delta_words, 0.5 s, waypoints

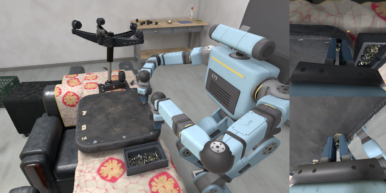R -3 661 1002, 0 100 0, 44 0 90, 11. L 67 666 753, 0 100 0, 11 0 -99, 11. Camera 753, 0 54 84, 100 0 0

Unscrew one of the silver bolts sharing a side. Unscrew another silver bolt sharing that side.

R right 0 ccw 67 close 11 L right 0 ccw 67 close 11
